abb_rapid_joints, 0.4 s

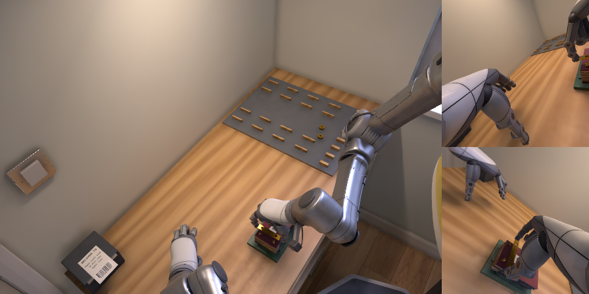R joints 22 19 -76 113 -13 -104 96, 434 -23 85, 1 0 -100, 95 -31 1, 44, tips 12 10 134, 17 92 136, 7 48 70, -11 45 63. L joints 29 38 -51 93 71 -31 -21, 610 87 66, 5 -33 -94, -53 79 -31, 104, tips 9 10 133, 25 -112 135, 6 -113 135, -11 -113 131. Torso joints 905. Base. Camera 342 416 956, 28 -60 -75, -94 -33 -9
T_ROB_R: MoveAbsJ [22.1,18.9,-75.6,112.8,-12.5,-104.3,96.1], vmax, fine, tool0;
T_ROB_R: g_MoveTo 44.0;
T_ROB_R: Set_thumb [11.9,10.0,134.2];
T_ROB_R: Set_index [16.7,92.2,135.5];
T_ROB_R: Set_middle [6.7,48.1,70.5];
T_ROB_R: Set_ring [-10.8,45.3,62.7];
T_ROB_L: MoveAbsJ [29.2,37.5,-51.1,92.9,70.8,-31.1,-20.6], vmax, fine, tool0;
T_ROB_L: g_MoveTo 103.7;
T_ROB_L: Set_thumb [8.8,9.9,133.1];
T_ROB_L: Set_index [24.9,-112.4,134.9];
T_ROB_L: Set_middle [6.5,-112.6,135.3];
T_ROB_L: Set_ring [-11.3,-113.3,131.3];
Set_torso [905.0];
Set_base [0.0,0.0,0.0];

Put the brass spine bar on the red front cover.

T_ROB_R: MoveAbsJ [21.9,19.2,-75.6,112.9,-12.6,-104.0,96.1], vmax, fine, tool0;
T_ROB_R: g_MoveTo 28.8;
T_ROB_R: Set_thumb [11.9,16.0,134.1];
T_ROB_R: Set_index [16.5,86.9,135.6];
T_ROB_R: Set_middle [6.7,48.1,70.7];
T_ROB_R: Set_ring [-10.8,44.6,63.3];
